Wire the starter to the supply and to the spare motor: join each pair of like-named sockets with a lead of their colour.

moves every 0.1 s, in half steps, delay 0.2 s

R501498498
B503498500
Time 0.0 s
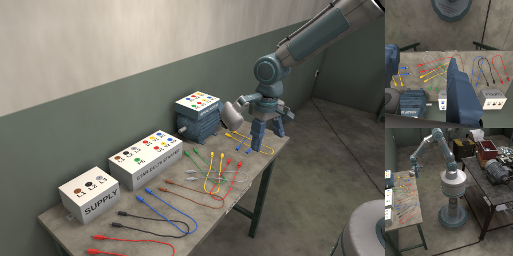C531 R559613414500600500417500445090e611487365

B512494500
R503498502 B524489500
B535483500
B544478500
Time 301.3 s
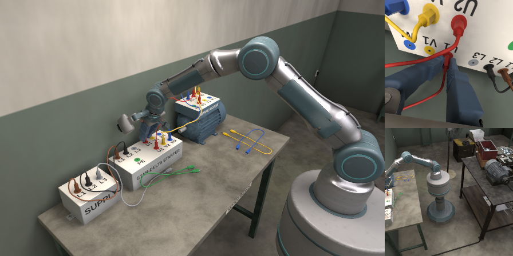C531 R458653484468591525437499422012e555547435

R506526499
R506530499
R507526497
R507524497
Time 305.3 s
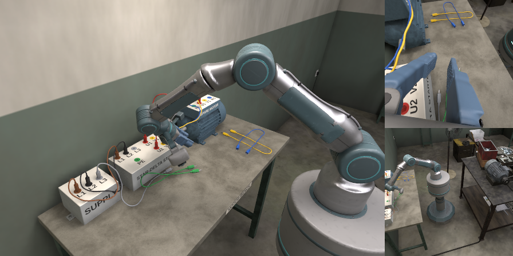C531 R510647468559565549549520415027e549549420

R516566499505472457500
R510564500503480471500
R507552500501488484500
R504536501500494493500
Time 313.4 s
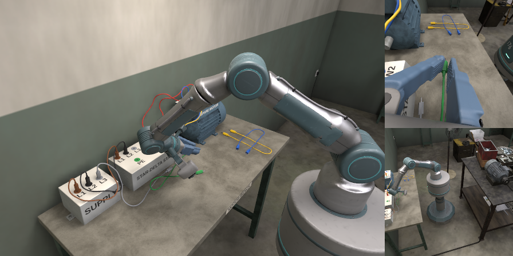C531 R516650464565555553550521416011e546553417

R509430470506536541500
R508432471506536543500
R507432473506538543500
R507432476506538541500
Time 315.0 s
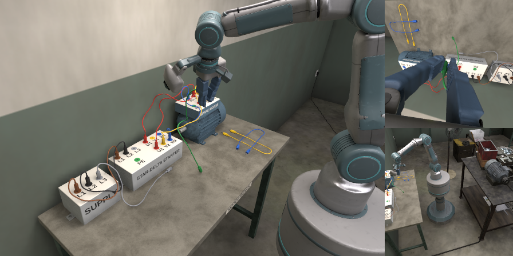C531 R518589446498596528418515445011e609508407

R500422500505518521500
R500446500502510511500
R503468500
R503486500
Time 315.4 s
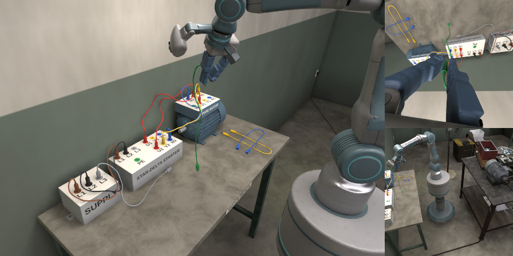C531 R517569446482592534407496463011e621506404

hold
hold
hold
hold
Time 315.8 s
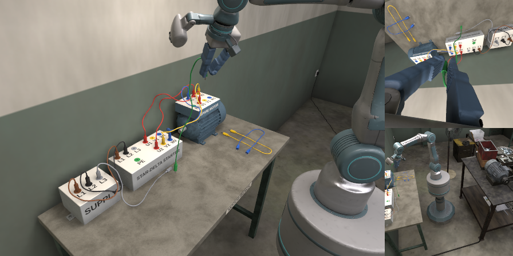C531 R517565446481592534407494464011e621506404

hold
R506496499
hold
hold
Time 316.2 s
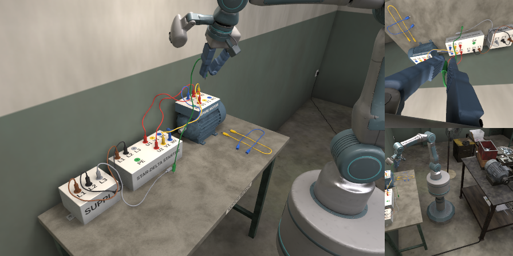C531 R517565446481592534407494464011e621506404

hold
hold
hold
hold
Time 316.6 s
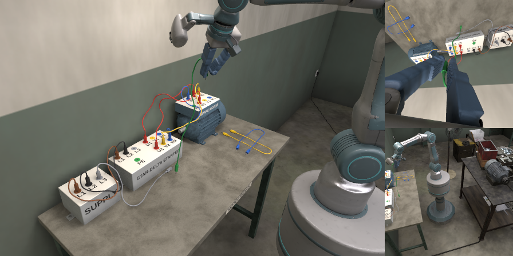C531 R517565446481592534407494464011e621506403

hold
hold
hold
hold
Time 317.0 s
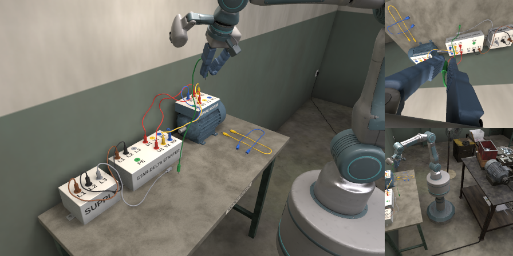C531 R517565446481592534407494464011e621506403

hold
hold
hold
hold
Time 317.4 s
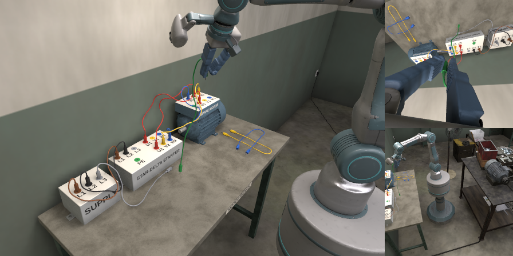C531 R517565446481592534407494464011e621506403

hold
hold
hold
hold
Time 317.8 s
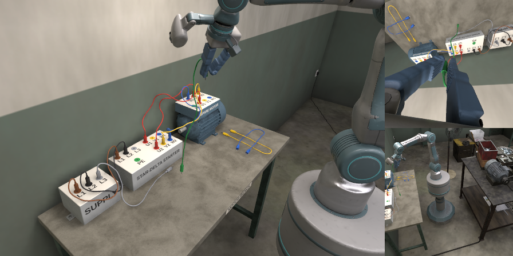C531 R517565446481592534407494464011e621506403

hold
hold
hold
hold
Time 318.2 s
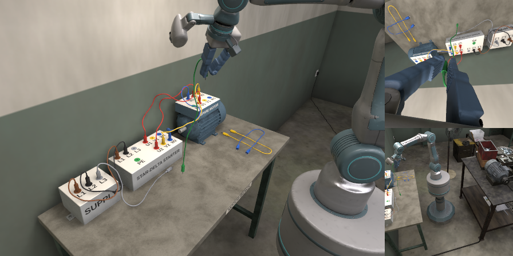C531 R517565446481592534407494464011e621506403

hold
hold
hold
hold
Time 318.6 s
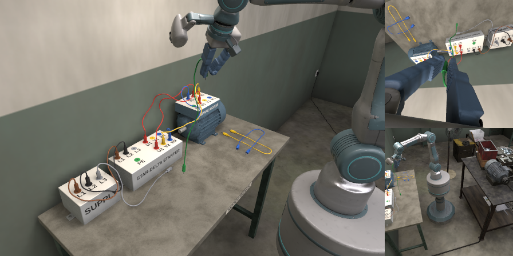C531 R517565446481592534407494464011e621506403

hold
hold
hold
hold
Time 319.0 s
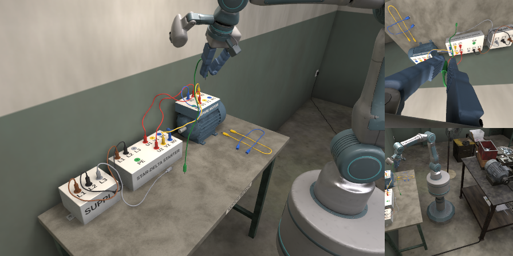C531 R517565446481592534407494464011e621506403

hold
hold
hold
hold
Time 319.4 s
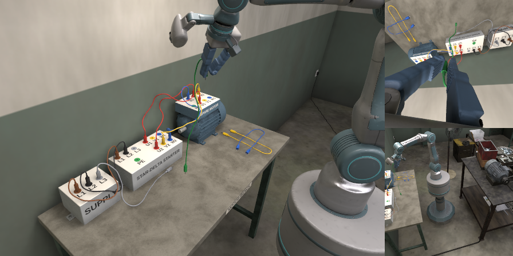C531 R517565446481592534407494464011e621506403

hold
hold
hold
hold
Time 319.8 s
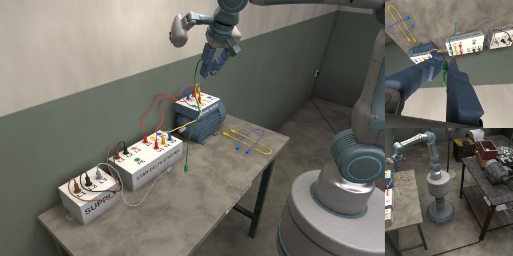C531 R517565446481592534407494464011e621506403

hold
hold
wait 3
R523484506
R543472515
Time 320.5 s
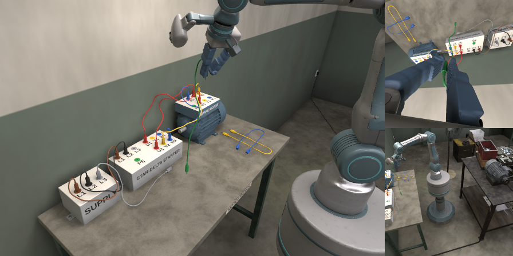C531 R517565446481592534407494464011e621506403

R553476518
R551490518
R548498519
R548498519
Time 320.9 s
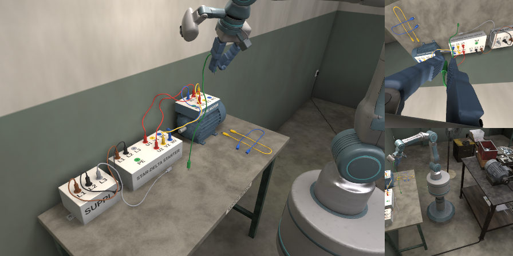C531 R525562449481592534407494464011e627506402

R551496518
R552502517
R549530517
R549556517
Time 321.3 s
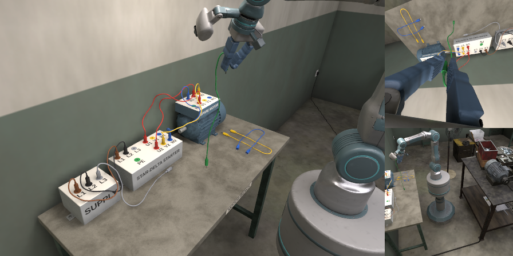C531 R535562453481592534407494464011e635506400

R549546517
R547522516
R536504511
R522504503
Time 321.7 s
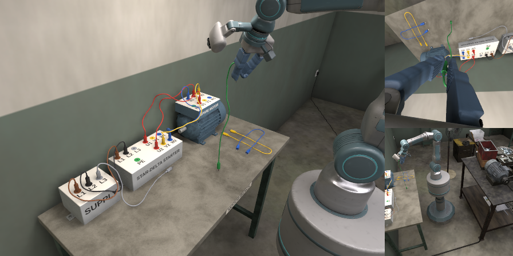C531 R545571457481592534407494464011e642507396

R500520486500498497500
R484540464499496494500
R467562443498488489500
R457580429496482485500
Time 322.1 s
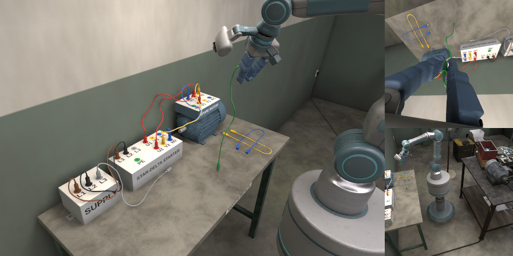C531 R548575456482592534407495463011e645507394

R452588425494482484500
R447588429494482484500
R441586434496484485500
R435584440498486486500
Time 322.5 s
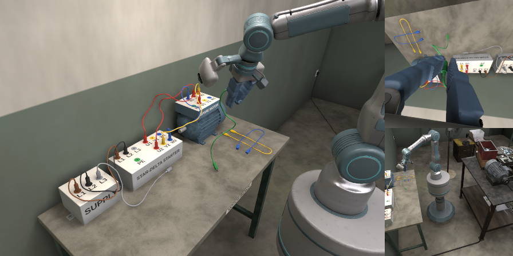C531 R538592442489595530412505453011e636506400

R426582449498490489500
R418578457499494494500
R407574472500498500500
R400566486500502503500
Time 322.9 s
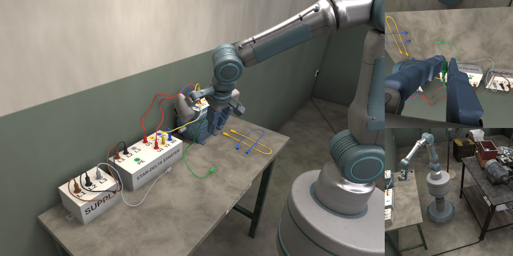C531 R523610430497596529417513445011e613507403

R393558503501506508500
R391550517502510511500
R389540530501512516500
R387534540502512518500
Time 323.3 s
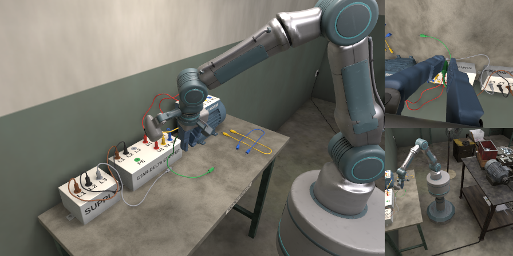C531 R501624429496595530416513448011e589515404

R389528552503514519500
R390526557502514521500
R394530561502514521500
R402536561503512519500
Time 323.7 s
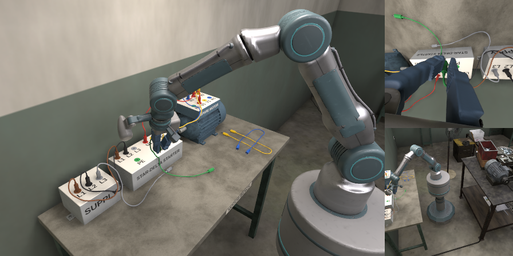C531 R477632438489594532410504457011e570526408

R427544549504508512500
R454548534501506508500
R479536517
R494522508
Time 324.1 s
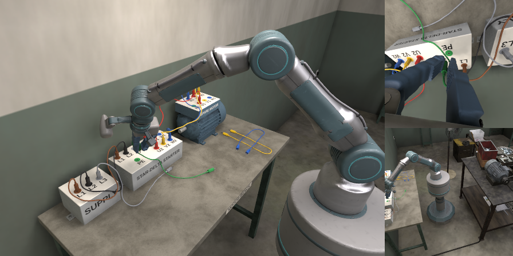C531 R458642448482592534407496464011e556539413

R500508503
hold
R502496501
hold
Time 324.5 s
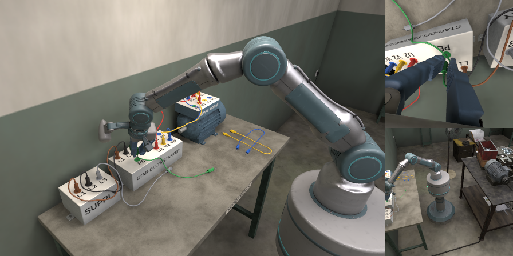C531 R456647450481592535407494464011e552543414

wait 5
R503494500
hold
hold
hold
R498492486499500504500
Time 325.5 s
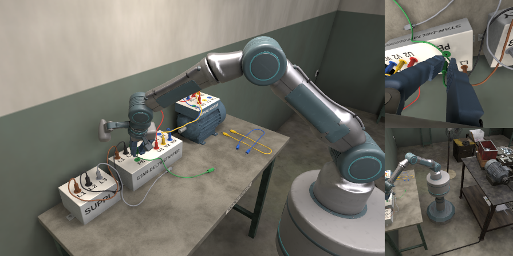C531 R456647450481592535407494464011e552543414

R493486471499500512500
R494486464
R495496465
R497510481
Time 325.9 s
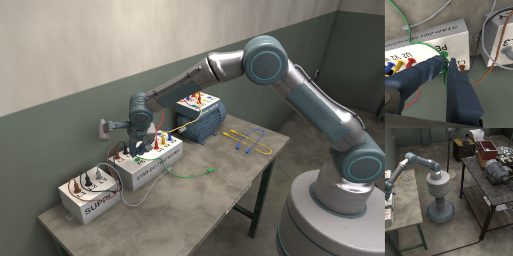C531 R455645447478591535407491465011e553542413

R500518493
R503518500
R504512501
R508506513
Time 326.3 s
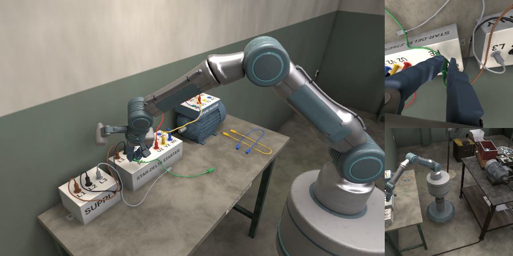C531 R454647443477591535407490465011e552543411

R511500527
R510498534
R512496535
R512496535
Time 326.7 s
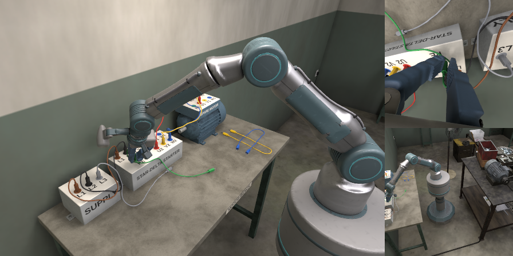C531 R455650446476591534407490464011e552543412

R512496535
R506496512
R500496486
R497496476
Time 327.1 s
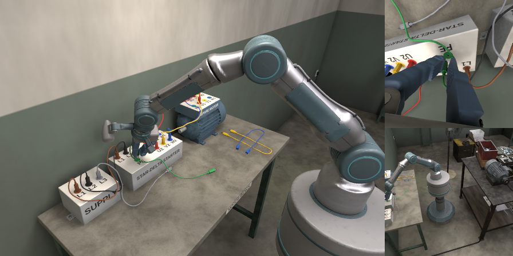C531 R457650453476591534407489464011e553543416

R497498483
R500498493
hold
hold
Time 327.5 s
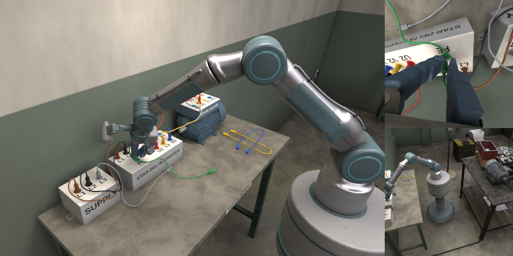C531 R456650450477591535407490464011e552543415

hold
R503500500
R503504500
R503508500
hold
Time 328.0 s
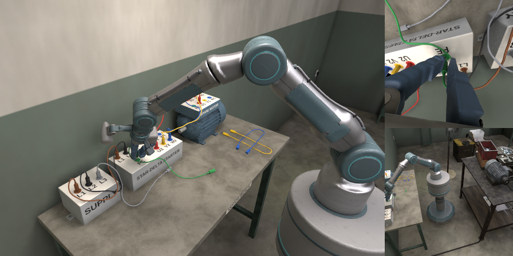C531 R456650450477591534407489464011e552543415

hold
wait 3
R503504500
R503512500
R503518500
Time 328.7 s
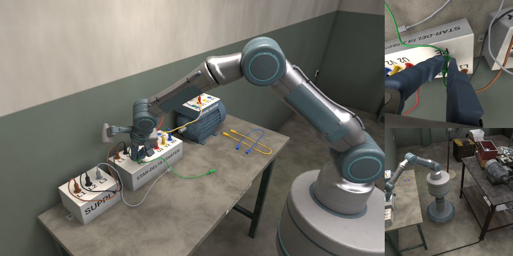C531 R456651450476591535407489464011e552544415

R503518500
R504524498
R504528498
hold
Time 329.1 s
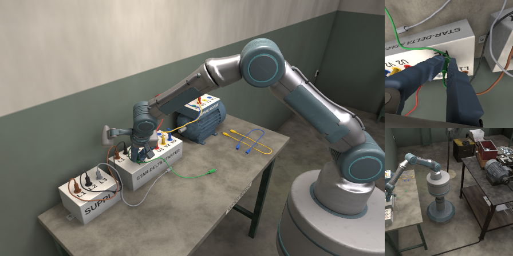C531 R456653450476591535407489464011e551545415

hold
R504512498
R504502501
R504496501
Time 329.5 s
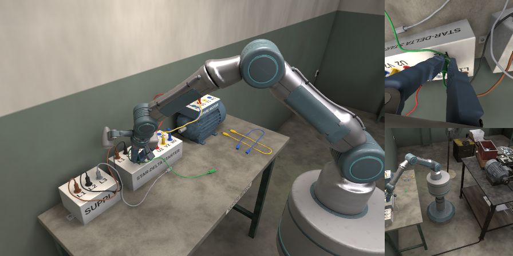C531 R456654450476590536407489464011e550545414

R504494501
hold
hold
R503492500500500500510
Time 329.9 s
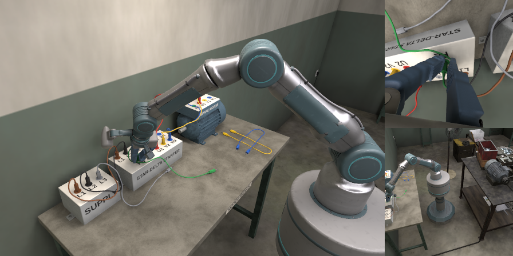C531 R456654450477591535407490464011e551545415

R503492500500500500508
hold
hold
R503496500
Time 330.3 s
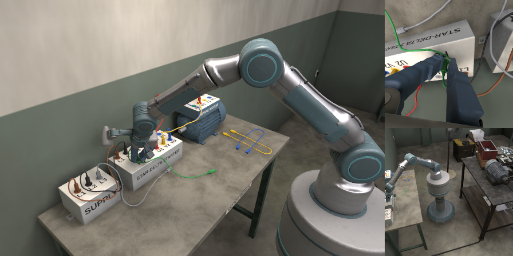C531 R456654450477591534407490464019e551545415

R504490498
R503480495
R506466492
R508450489
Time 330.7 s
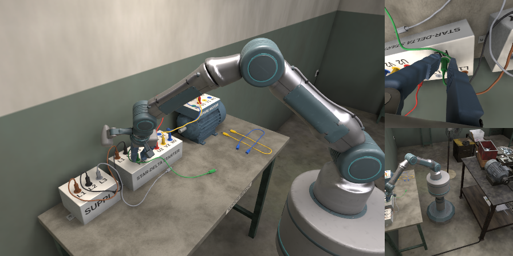C531 R456652450477591534407490464019e551544415

R511434488
R521434490
R538448495500498497500
R558466501496490488500
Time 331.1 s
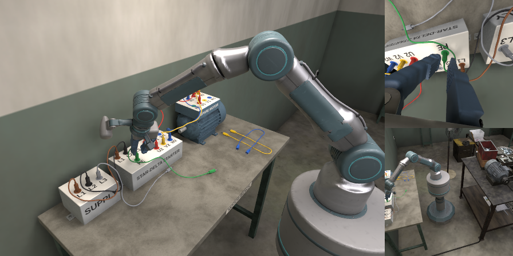C531 R457641448476591534407489464019e555539413

R575482508491478474500
R584492512489470463508
R587498512488468458500
R585502511486466456500
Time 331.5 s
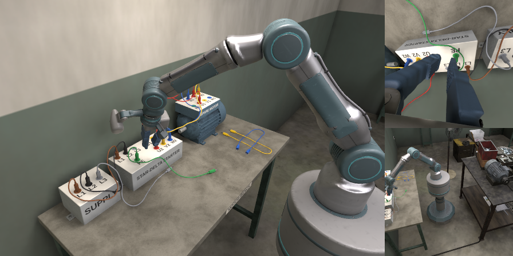C531 R470636448485595528411499454019e563532414

R581504513488464455500
R579506513488464455500
R577508512488464455500
R574508513486464454500
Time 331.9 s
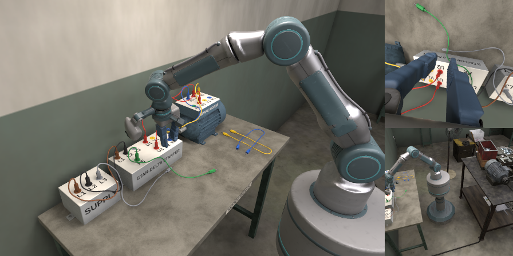C531 R488636451509598519429520432027e565531418

R571510513487464452500
R571512513489464453500
R570512512488464455500
R569512514488464455500
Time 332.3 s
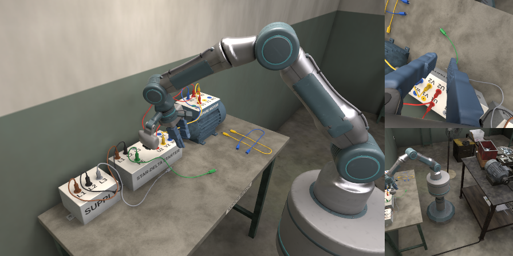C531 R502639453536592515459531414027e561535421

R567516515488464455500
R566520514488464455500
R564524513488464455500
R563530515488464455500
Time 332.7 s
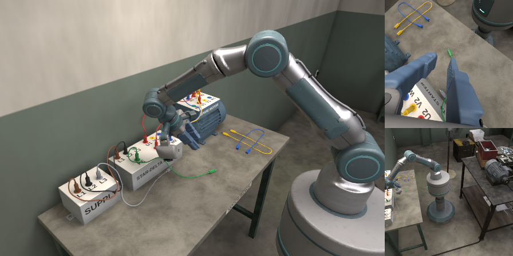C531 R517642456560578520494529405027e556541422

R560538515488464455500
R554548513489464456500
R546560510489464456500
R535568510490468462500
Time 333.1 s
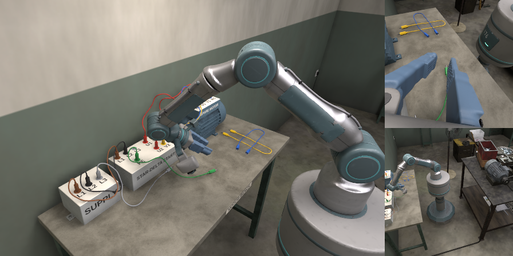C531 R529650459576557532528516405027e550548422

R521568508491476472500
R512554504494486484500
R506536499499494494500
R503518500
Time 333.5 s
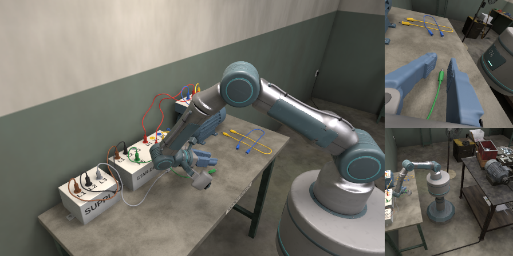C531 R535664461580540544549499413027e541562421

R503506500
hold
hold
hold
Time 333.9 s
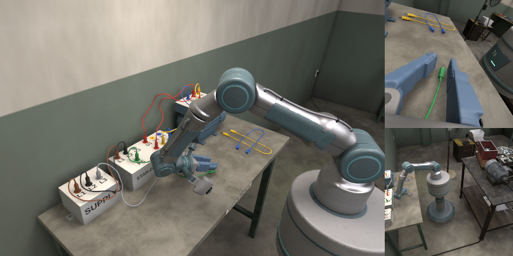C531 R535668461580539546550499413027e539567420

hold
R503512500500498500494
R503526500
R503528500500498500500
R503520500
R503514500
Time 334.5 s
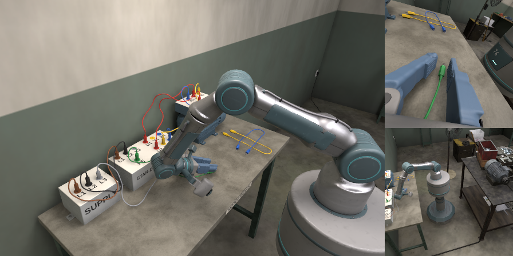C531 R535671461580539546551499414021e538569420

R503510500
hold
R503502500
hold
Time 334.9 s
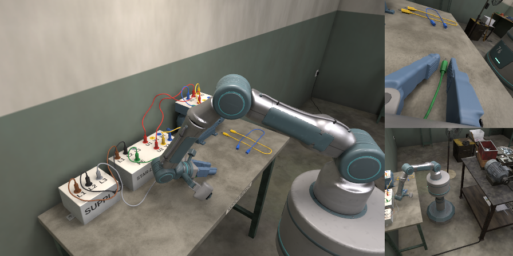C531 R535675461579539547551499414021e536572420

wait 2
R506498495499500502511
R508496491
R511494488
R511494488500500500500
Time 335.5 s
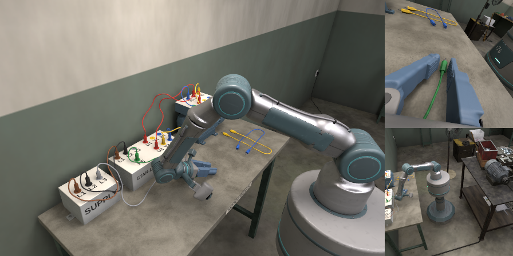C531 R536675461579539547551499414021e537572420

R506496492
R502496497
R503488500
R502482501500500500489
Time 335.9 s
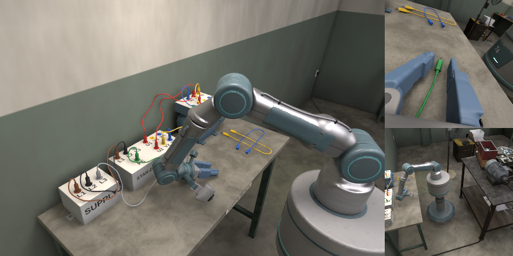C531 R537675459579539547551498414032e537570419

R496486509
R493494517
R496500512
R500504503
